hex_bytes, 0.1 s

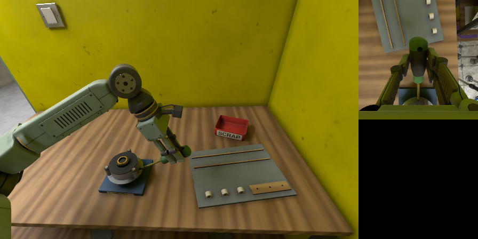R -31 372 354, 40 91 -5, -12 0 -99, 33. Base. Camera 511, -3 58 81, 100 6 0

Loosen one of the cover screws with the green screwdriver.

7F07FE7B67E87BF7F5C12800800800
